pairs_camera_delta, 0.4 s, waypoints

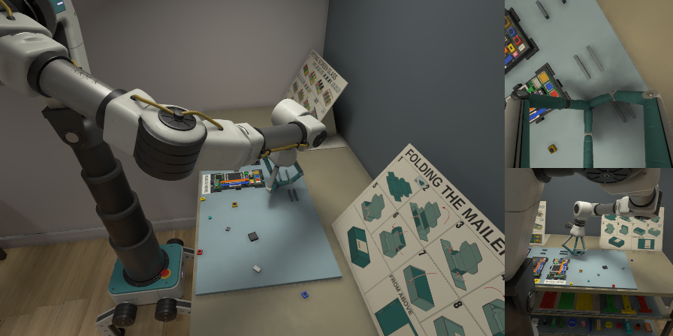R 76 70 927, -7 68 73, 55 64 -54, 2, tips 0 -5 167, 8 3 168, -8 3 168. Base. Camera 633, -4 -79 -61

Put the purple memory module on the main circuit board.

position x=-67 y=-30 z=+35 rotation rx=+0.6 ry=+14.7 rz=+11.4 grip=-2 thumb thumb_x=+0 thumb_y=+1 thumb_z=+0 index index_x=-5 index_y=-1 index_z=-2 middle middle_x=+5 middle_y=-2 middle_z=-2 | base forward=+0 left=+0 turn_left=+0.0
